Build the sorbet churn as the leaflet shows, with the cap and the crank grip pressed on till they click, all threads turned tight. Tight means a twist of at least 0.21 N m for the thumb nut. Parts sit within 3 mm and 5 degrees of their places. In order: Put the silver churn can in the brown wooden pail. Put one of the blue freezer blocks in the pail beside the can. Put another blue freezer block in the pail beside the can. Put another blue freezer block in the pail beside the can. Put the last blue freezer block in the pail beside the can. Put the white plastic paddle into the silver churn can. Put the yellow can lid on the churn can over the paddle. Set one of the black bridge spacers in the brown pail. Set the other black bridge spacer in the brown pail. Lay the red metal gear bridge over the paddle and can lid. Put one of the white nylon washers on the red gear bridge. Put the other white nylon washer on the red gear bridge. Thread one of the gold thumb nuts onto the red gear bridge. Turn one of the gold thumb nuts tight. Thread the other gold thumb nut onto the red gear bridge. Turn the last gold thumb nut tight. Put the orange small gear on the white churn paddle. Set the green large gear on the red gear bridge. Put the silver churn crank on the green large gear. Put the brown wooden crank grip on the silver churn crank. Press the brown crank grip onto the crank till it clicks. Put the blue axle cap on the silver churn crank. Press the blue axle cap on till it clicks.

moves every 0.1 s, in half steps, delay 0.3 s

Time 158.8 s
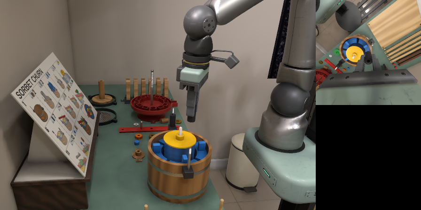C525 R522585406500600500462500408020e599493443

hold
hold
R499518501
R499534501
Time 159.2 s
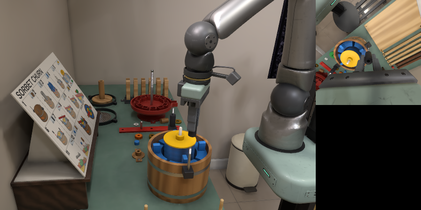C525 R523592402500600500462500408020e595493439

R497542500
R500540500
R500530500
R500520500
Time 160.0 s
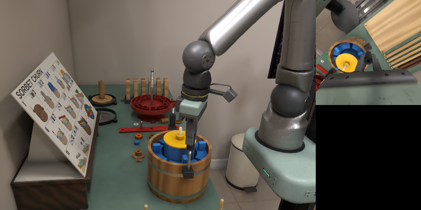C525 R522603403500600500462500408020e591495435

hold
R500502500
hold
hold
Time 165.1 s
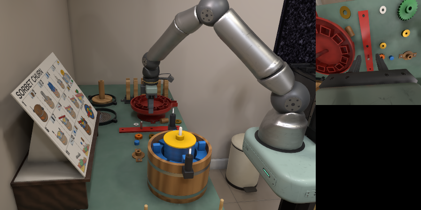C525 R494640523501600500510500401043e541524471

hold
hold
R499522499500498500500
R499546499
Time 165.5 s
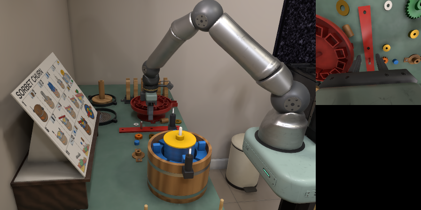C525 R494646523500600500511500401043e539527473

R499562501
R499564501
R500552500
R500534500
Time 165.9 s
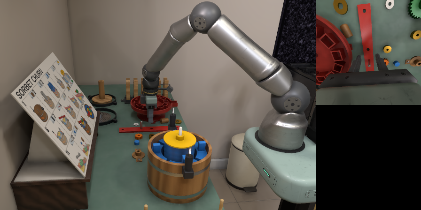C525 R494651523500600500512500401043e537530474

R501516499
R500504500
hold
R500500500500500500460
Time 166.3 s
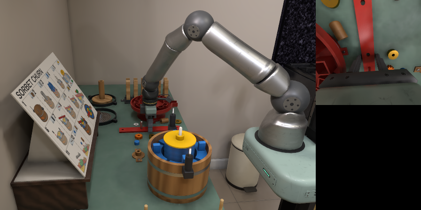C525 R494663523500600500512500401043e533537477

R500500500500500500460
R500500500500500500463
hold
hold
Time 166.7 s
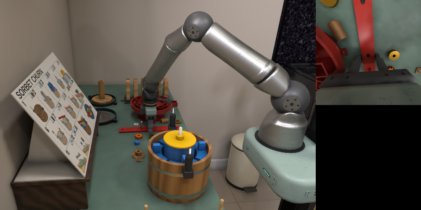C525 R494663523500600500512500401037e533537477

hold
R500480500500502500500
R501454499500506500500
R501426496500516500500
R501408493500526500500
R503400486500532500500e528448455
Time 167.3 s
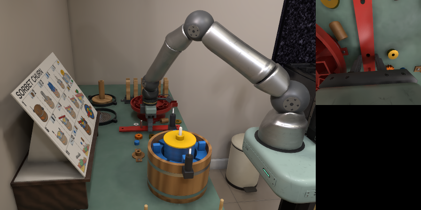C525 R494660523500600500510500401038e534536477

R507400479500534500500e531450449
R508402469500536500500
R511404460500538500500
R514412449499540499500
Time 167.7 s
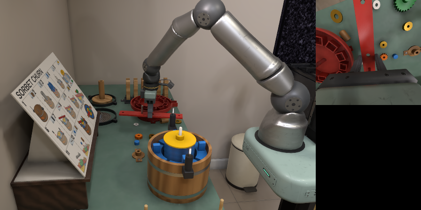C525 R494640521500600500490500401038e539525469

R515420439499540499500
R521428431500538500500
R524436422500538500500
R524446416500536500500
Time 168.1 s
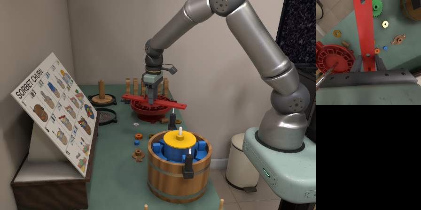C525 R497620511500600500460500408038e549514457

R525454412499534499500
R526462408499534499500
R526468405500534500500e565472469
R526474405500532500500e566476476
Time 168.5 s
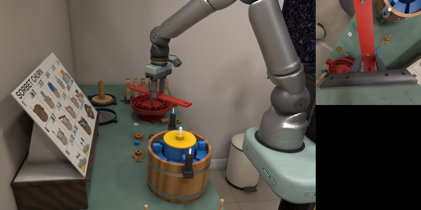C525 R502607493500600501436500423038e563504446

R528478404499534499500
R528480404499538499500
R528480401500540500500
R528484401500544500500
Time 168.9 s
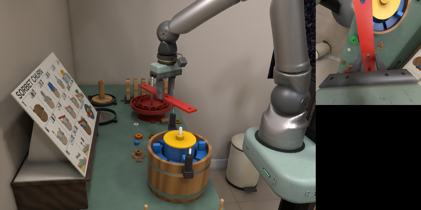C525 R508600472500600500418500443038e578497439

R528490404499546499500
R526502408499536499500
R524512419500522500500
R514524449500514500500
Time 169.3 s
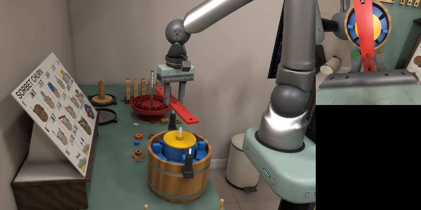C525 R514597450500600501404500472038e592494441

R506528480497508500500
R501520496
R500506500500500500500
hold
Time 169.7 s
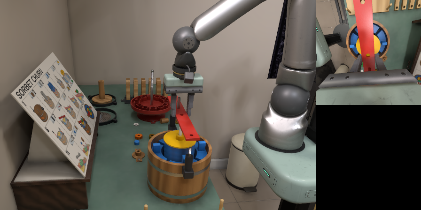C525 R518600435500600500401500488038e595493441

hold
R500512500
R500526500
R500526500
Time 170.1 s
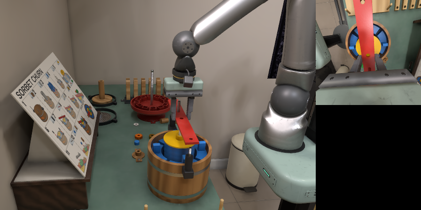C525 R519602435500600500401500488038e594494439

R500516500
R501514501
R500518500
R500520500
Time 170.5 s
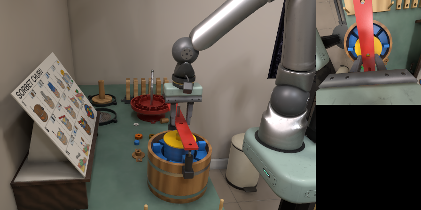C525 R519607435501600500401501488038e591494437

R500520500
R500518500
R500514500
R500510500
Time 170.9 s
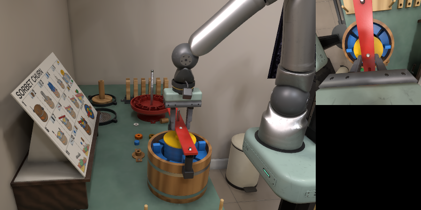C525 R519611435500600500401500488038e589495434

hold
hold
R500504500
R500500500
hold
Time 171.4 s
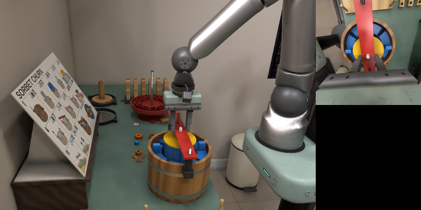C525 R519613435500600500401501488038e587496432

R501500499
hold
R501498499
hold
R501498501
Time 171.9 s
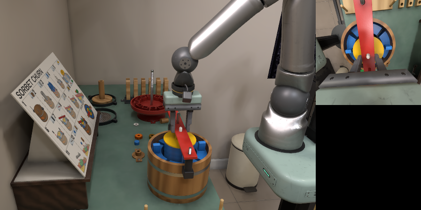C525 R519613435501600500401500488038e587496433

R500500503
hold
hold
R497498500
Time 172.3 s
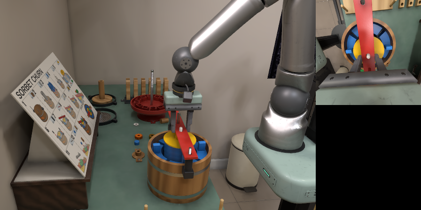C525 R519613435500600500401500488038e587496433

hold
R499500499
hold
R500502500
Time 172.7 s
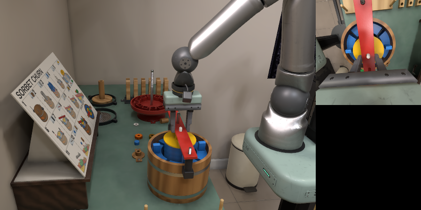C525 R519613435500600500401500488038e587496433

R501502501
hold
R500500500
hold
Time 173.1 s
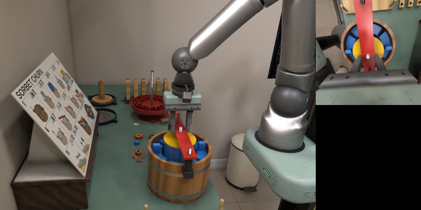C525 R519614435500600499401500488038e587496433

R500500500
hold
hold
R501500501
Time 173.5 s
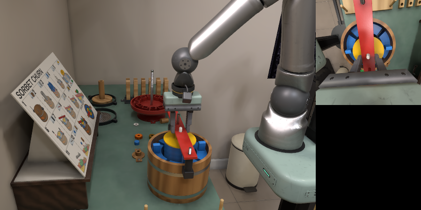C525 R519614435500600499401500488038e587496433

hold
hold
R500500500
hold
hold
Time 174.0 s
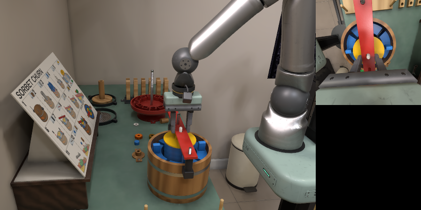C525 R519614435500600499401500488038e587496433

R500502500
hold
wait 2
R500502500500500500520
hold
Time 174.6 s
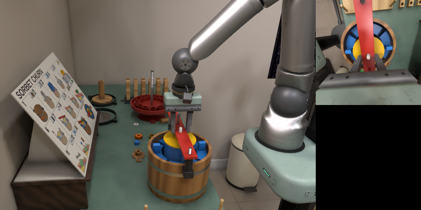C525 R519614435500600500401500488038e587496432

hold
hold
hold
hold
R499478501
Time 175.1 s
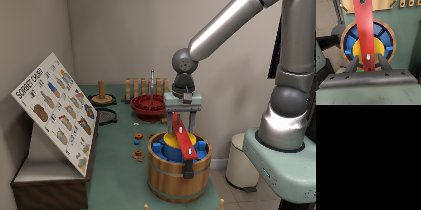C525 R519615435500600500401500488058e586496432

R500456503
R501436504500502500500
R501430510500504500500
R507448544500510500500
R515474579501516499484
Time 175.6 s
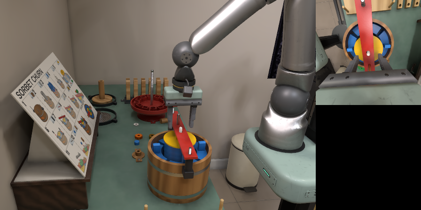C525 R519608436500600500401500488058e590495435

R515498596501522499500
R515512599500526500500
R516520597500526500500
R516524597500524500500
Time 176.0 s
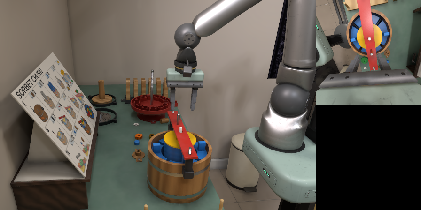C525 R521598448500600500400500498042e597493446

R515528596501520501500
R515532596501518501500e450508473
R515536593501520499500e432514469
R512544588501522499500e421522481
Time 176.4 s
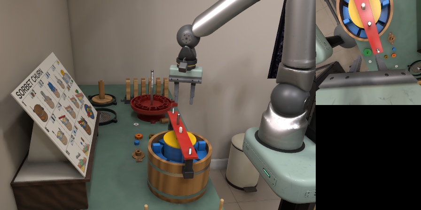C525 R524603470500600499401500517042e596493447

R512554585501522501500e412528495
R513562578501522501500e410532509
R510572566500522500500
R507582558500522500500
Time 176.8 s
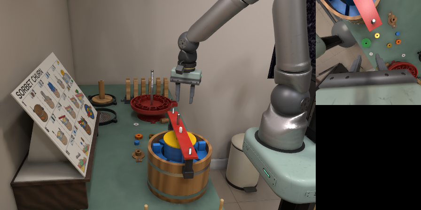C525 R528612490500600499405500533042e582496442

R507590547501522501500
R506592534501522501500
R503590520500520500500
R501584510500516500500
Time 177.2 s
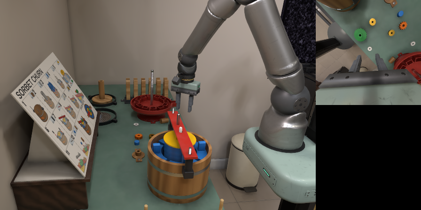C525 R530629504500600499412501548042e561505447

R501564504501510501500
R500542500
R499520499
R500506500
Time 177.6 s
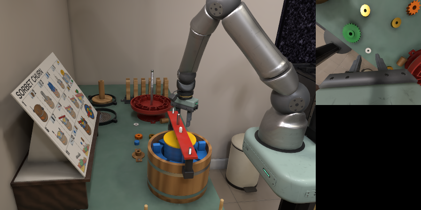C525 R531649508500600499420501560042e546516457

R500500500500500500500
hold
R500500500
R500512500
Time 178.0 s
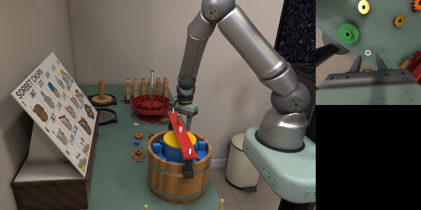C525 R531653508500600500420500561042e543519460

R500528500
R501536501
R503538500
R501532501
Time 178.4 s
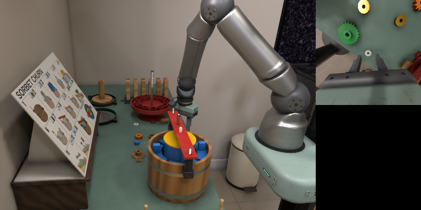C525 R531655508500600500420500561042e543519461

R500522500
R500510500
hold
hold
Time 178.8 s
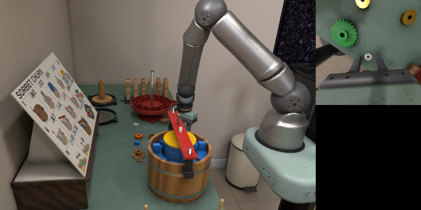C525 R531663509500600500421500561042e539524466

R500500500500500500460
R500500500500500500460
R500500500500500500462
hold
hold
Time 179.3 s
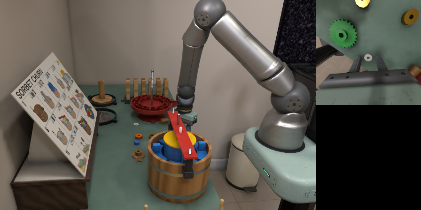C525 R531663508500600500420500561038e539525467

hold
R501480499500498500500
R500456497500496500500
R496434490500490500500
R493418484500482500500
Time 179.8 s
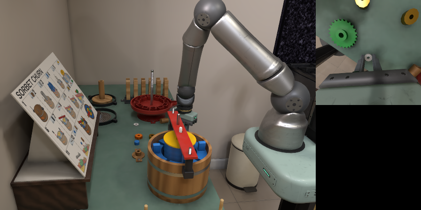C525 R531663508500600500420500560021e539525467

R490410470500476500500
R486412460501474499500
R481414453500472497500
R480416449499470499500
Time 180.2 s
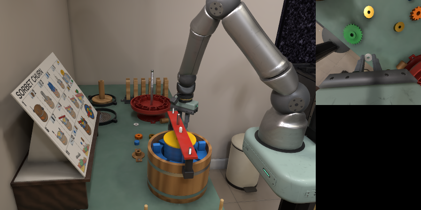C525 R530647506499600500414499552021e546516458

R480420446500470500500
R478422442500470500500
R476424439500472500500
R476426437499472499500
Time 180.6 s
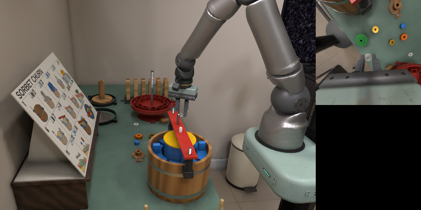C525 R526628495500600500405500532021e561505446

R476426437499468499500
R476428437500466500500
R477432438500470500500
R478444445499476499500
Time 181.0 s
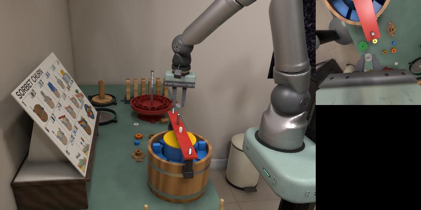C525 R521611481500600500400500509021e578497441

R484472462499486499500
R491500477500494500500
R496508490
hold
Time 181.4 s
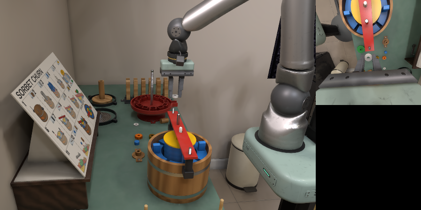C525 R516597469500600500401500488021e590494444

R500502500499500501500
hold
hold
hold
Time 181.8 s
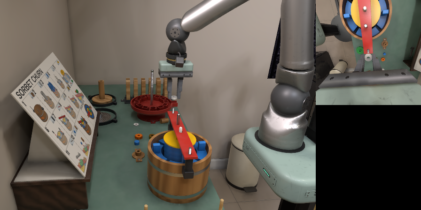C525 R515598467500600500401500487021e590494443

hold
R500514500
R500530500
R500536500
R500536500
R500530500e477508480
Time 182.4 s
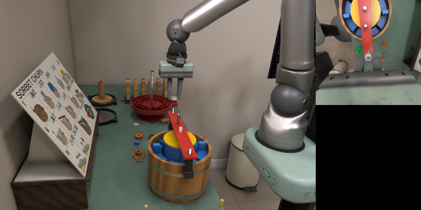C525 R515599467500600500401500487021e589494443

R500520500
R500520500
R501522501
R500520500
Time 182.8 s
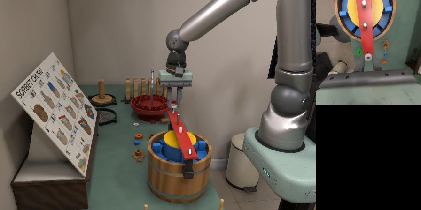C525 R515607467500600500401500487021e583496439

R500516500
R500510500
hold
hold
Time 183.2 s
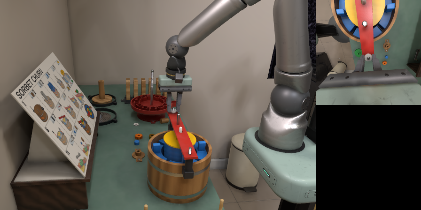C525 R515611467500600500401500487021e580497437

R500500500500500500521
hold
hold
hold
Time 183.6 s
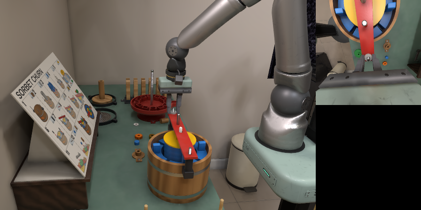C525 R515612467500600500401500487021e579497437

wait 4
R499500499
hold
hold
hold
R500476500
R497458506
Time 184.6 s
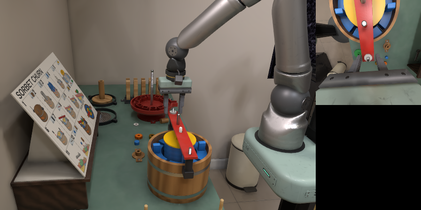C525 R515612467500600500401500487042e579497437

R485462524
R468482547501504499500
R454508567506514500500
R448530581508520500500
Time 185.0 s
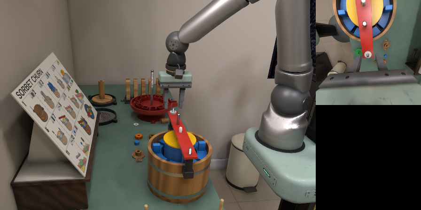C525 R514607468499600500401499487042e582496438

R444540585508522500500
R444542585508520500500
R445542584510518501500
R445544584508518500500
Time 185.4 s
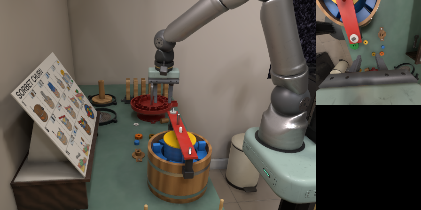C525 R504610483501600504400501498042e569501436

R447546582508518500500
R448548581508518500500
R450552580508520500500
R452556579508520500500
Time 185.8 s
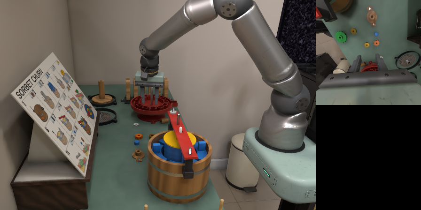C525 R492619502502599510401501513042e548514440

R457564575508518500500
R462570570507516501500
R472576557506514500500
R485578544506514500500
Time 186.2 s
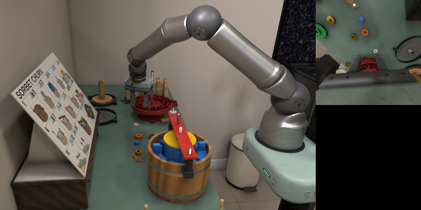C525 R481631520505599515404501527042e532530448

R493564527
R499544513503502500500
R501522504e491518497
hold
